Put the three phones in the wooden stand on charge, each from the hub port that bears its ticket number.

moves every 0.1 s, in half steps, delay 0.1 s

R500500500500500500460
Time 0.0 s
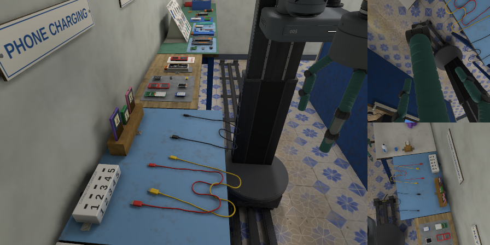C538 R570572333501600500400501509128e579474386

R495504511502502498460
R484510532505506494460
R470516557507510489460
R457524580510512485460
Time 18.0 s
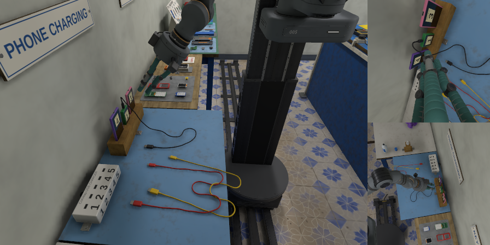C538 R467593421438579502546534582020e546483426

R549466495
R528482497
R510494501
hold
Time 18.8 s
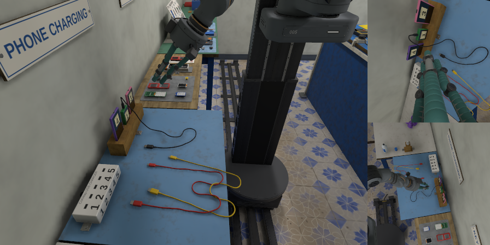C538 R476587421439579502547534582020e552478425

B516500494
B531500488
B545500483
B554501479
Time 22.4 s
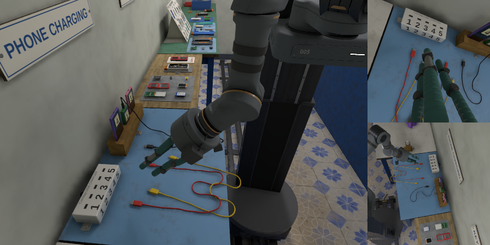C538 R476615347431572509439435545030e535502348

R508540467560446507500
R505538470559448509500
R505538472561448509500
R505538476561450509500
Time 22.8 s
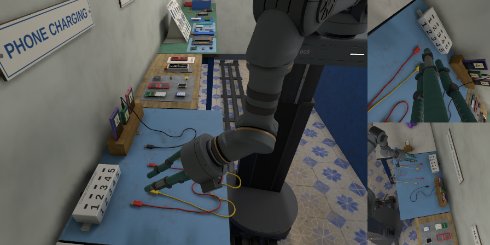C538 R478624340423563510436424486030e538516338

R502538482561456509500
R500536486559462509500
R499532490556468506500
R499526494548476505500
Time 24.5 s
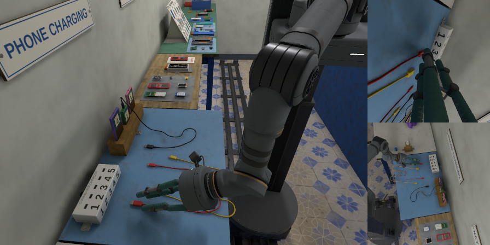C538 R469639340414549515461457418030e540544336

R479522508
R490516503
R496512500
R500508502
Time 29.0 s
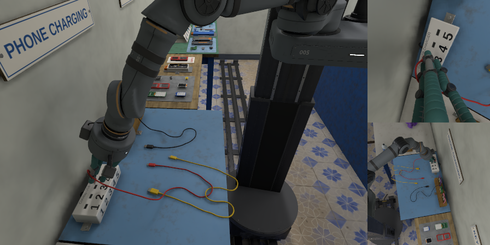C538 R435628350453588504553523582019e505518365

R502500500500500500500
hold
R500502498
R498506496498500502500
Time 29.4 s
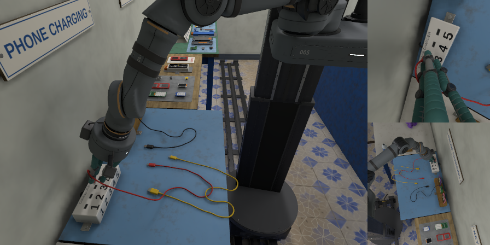C538 R435628350453588504552524582019e505518365

R499508494496500504500
R498506496
R500506498
R500508500
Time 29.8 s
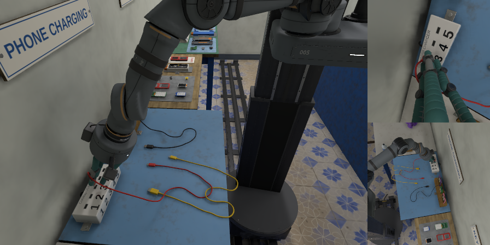C538 R435629349452588502552526581019e506520364

R500510500
R500510500
R500510500
R498510500
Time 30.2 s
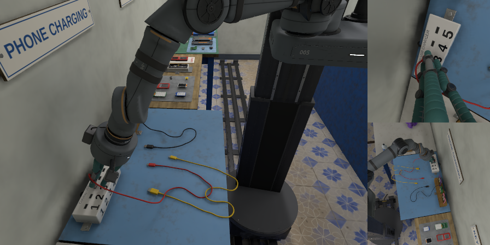C538 R435631349452588503552526581019e506522364

R498514500
R498516500
R498518500
hold
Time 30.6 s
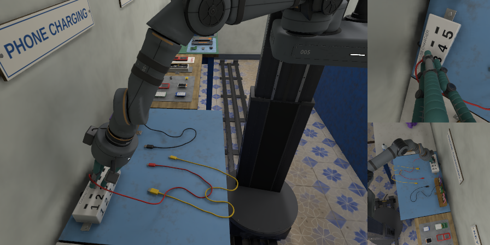C538 R435632349451587503552526581019e506523364

hold
hold
R500518500
R498522500
R498526500
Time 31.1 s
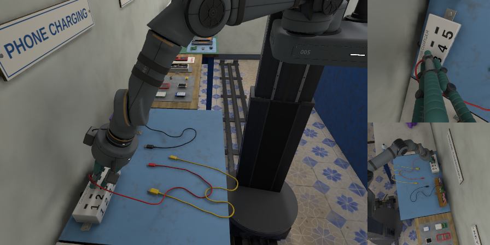C538 R435632349451587503552527581019e506523364

R500530500
hold
hold
R500516500
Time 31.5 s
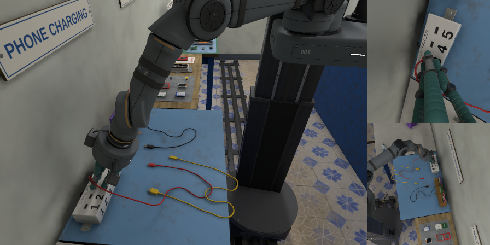C538 R435633349450587503552527581019e506525364

R500508500
R500502500
R500498500
R500496500
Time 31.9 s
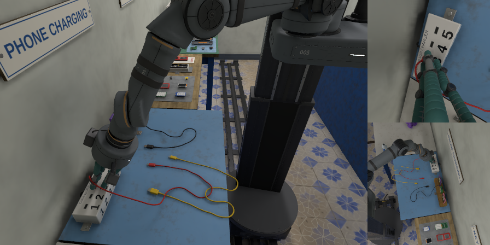C538 R435633349452587503552526581019e506524364

hold
hold
R500496500500500502510
R500496500500500502508
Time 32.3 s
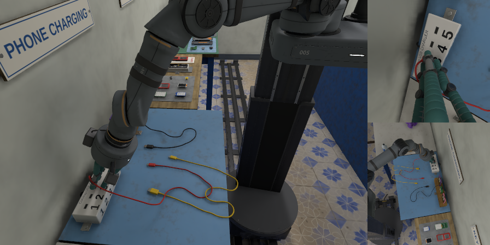C538 R435633349452588503552526581019e505523365

R500496500500500500500
hold
hold
hold
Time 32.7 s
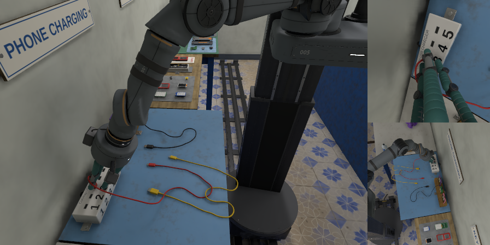C538 R435632349452588502552526581027e506523364

R508490501
R520474500
R539458496504496500503
R559448492510486503500e564450481
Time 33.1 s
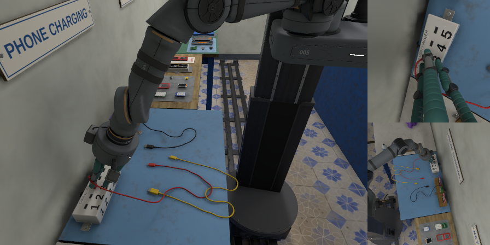C538 R437630349452588502552526581027e507520364

R569452492522470504500e583458479
R567464491535454508500e579478475
R559478494545444509500e575490476
R549486493551440508500
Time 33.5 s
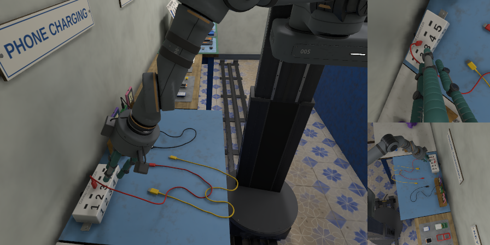C538 R450620348448585504532515594030e523511360

R549492495554440506500
R545492493554442506500
R543496495554444504500
R541496492556446504500
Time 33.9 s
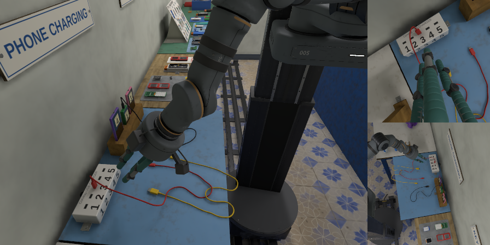C538 R461618347440579510487478597030e535510355

R541498492556446502500e533504471
R543500493558448500500
R541500496558450500500
R539502496560452501500
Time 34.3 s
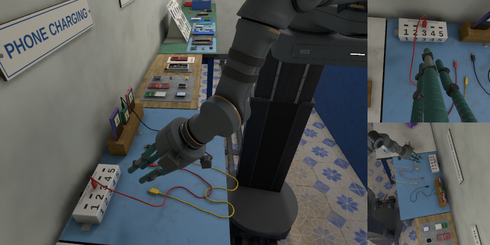C538 R470617345433572515453442567030e542511349

R539504496563452499500
R541506494563454497500
R541510494563456497500
R541518494565458497500
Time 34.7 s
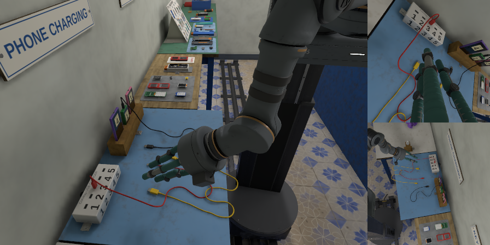C538 R480618344425563521437423506030e548515340

R537528496565460495500
R530538497565462495500
R522548498563464495500
R514554498559468494500
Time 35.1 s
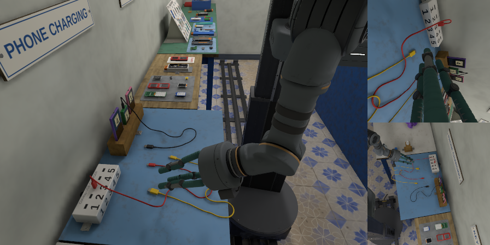C538 R486623344421555526440433457030e552524333

R506550501545478495500
R502544502527488495500
R500530502512494497500
R500514500
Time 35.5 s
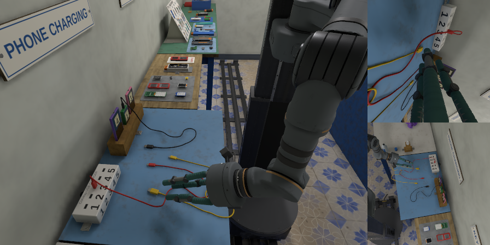C538 R488634344418548529448455428030e555539331

hold
hold
hold
R489504507
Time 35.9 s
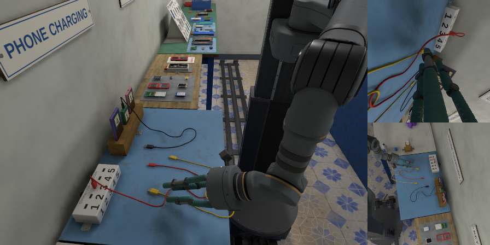C538 R488636344417548529448456426030e555541331

R476508513
R465514522
R461520526500498500500
R461524526e469524529
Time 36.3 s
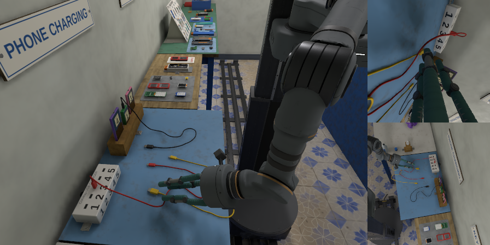C538 R483638348417548529448456426030e549544334

R468526521e479526528
R479522512
R489518505
R494512501
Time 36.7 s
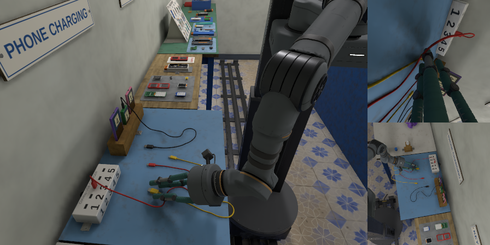C538 R477643351417548529449456426030e546549338

R500508502
R500510502498500498490
R500510502498500498490
R500510500500500498490
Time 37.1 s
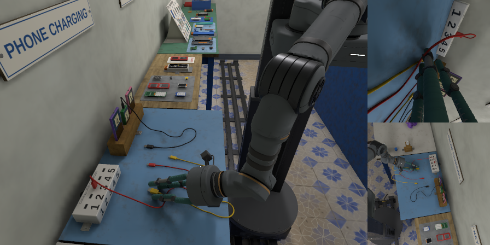C538 R477643351417548529449456426030e545550339

R498506498500500498476
hold
hold
R498504500
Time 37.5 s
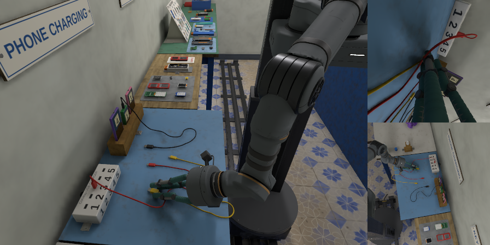C538 R477644351417548529449457426020e545550339

hold
hold
hold
R498482500
R496458500496502500500
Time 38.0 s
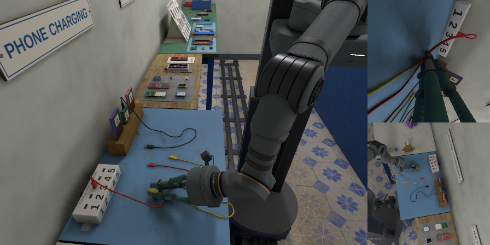C538 R477644351417548529449456426019e545550339

R496436502480510502500
R494424503463520506500
R490424503449530506500
R488432503441536506500
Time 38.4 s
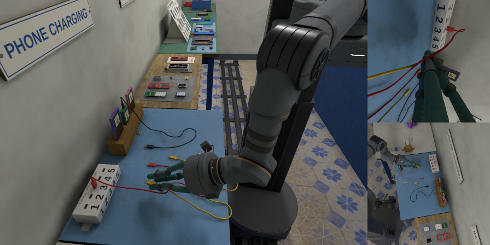C538 R476632351419551527445445437019e542535339

R483438504437538505500
R477444506437540505500
R473450505437544505500
R469456505437546503500
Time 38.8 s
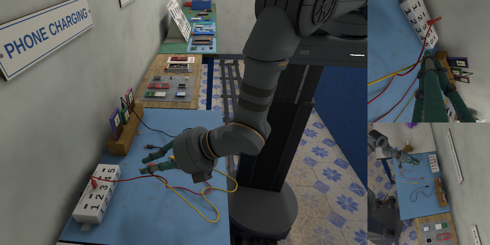C538 R472618352424560523436425486019e540516344

R463464504439546503500e492454537
R455472505439548503500e490466539
R453482507441548502500
R451490509442550500500
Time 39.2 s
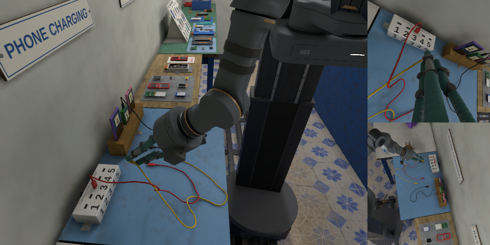C538 R463609353431570519446432550019e536504354

R449496506442552500500
R449498506444552498500
R449500506446554498500
R447502508448556498500
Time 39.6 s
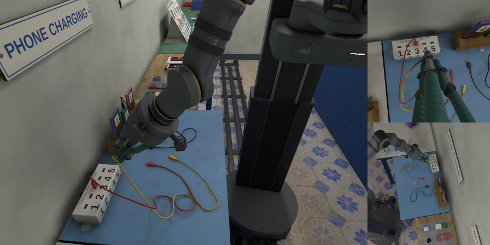C538 R453609354438577515470459586019e530503358

R445506508450558496500
R447514508450558494500
R455530507452558495500
R465546506455556493500
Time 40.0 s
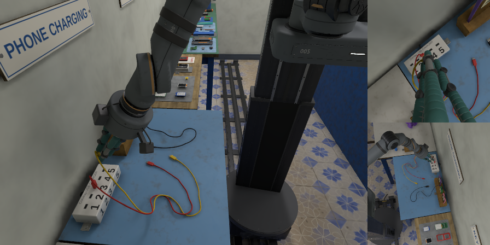C538 R442610356446583510512495599019e517503363

R477558504460550494500
R485564504468542494500
R492556501482526498500
R498542500494510499500
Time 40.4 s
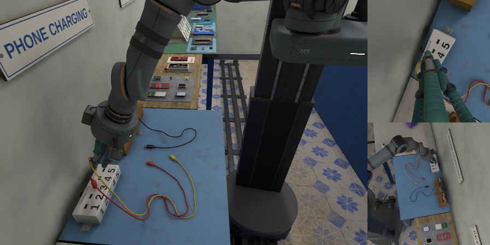C538 R436622357453588505549521585019e506512368

R502524498
hold
hold
hold
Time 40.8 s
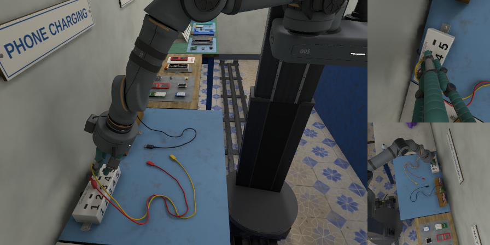C538 R436628357454588505553523582019e505517368

hold
R500506500498500500500
R500512502496500500500
R500514504
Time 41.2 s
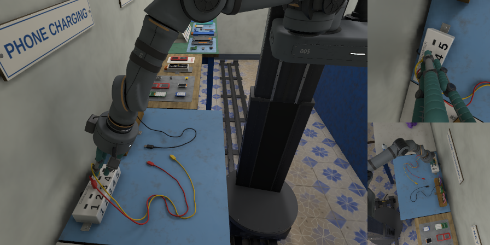C538 R436629357454589504553524582019e505517368

R500512500
R498508498
R500508498
R500510500
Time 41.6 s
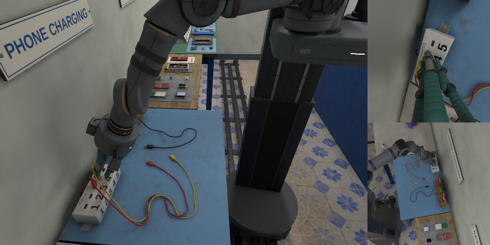C538 R436631357454589503553524581019e505519369

R500514500
R500516500
R500518500
hold
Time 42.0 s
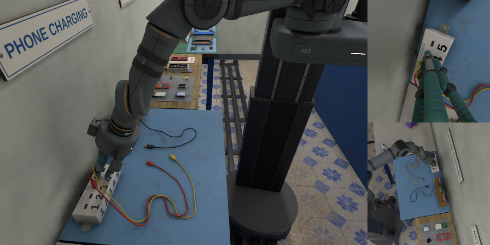C538 R436632357453588503552525581019e505521368

hold
hold
R498520500498498496500
R498524500499498492500
R498528500
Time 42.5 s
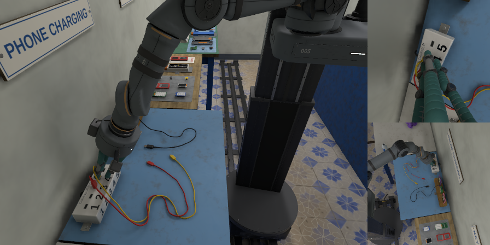C538 R436632357453588503552525582019e505521369

R498532500
hold
hold
R502516500
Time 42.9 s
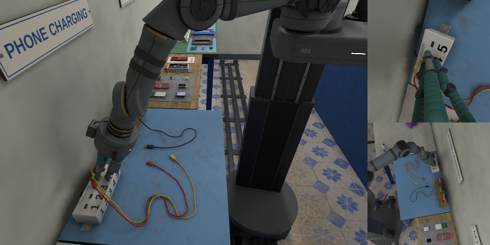C538 R435633357454589503552524582019e503522369

R502510500
R502504500
R502498500
R502496500
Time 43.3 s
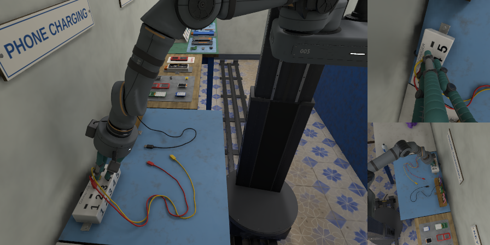C538 R435633357455589503552524582019e503521369

hold
hold
R504504500499502508500e533520492
R504510500498502514500
